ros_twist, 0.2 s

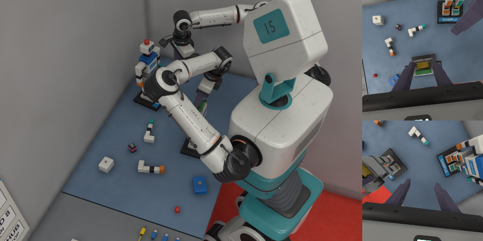R 534 -93 255, 0 0 -100, 92 -40 0, 72. L 382 -9 252, 28 11 -95, 36 -93 0, 50. Base. Camera -293 857 1389, 43 -50 -75, -75 -66 1

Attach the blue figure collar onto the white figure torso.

right_twist: {linear: {x: 0.000, y: 0.000, z: 0.000}, angular: {x: 0.00, y: 0.00, z: 0.00}}
right_gripper: {position: 0.072}
left_twist: {linear: {x: -0.008, y: 0.011, z: 0.072}, angular: {x: 0.00, y: 0.00, z: 0.00}}
left_gripper: {position: 0.050}
cmd_vel: {linear: {x: 0.000, y: 0.000}, angular: {z: 0.00}}
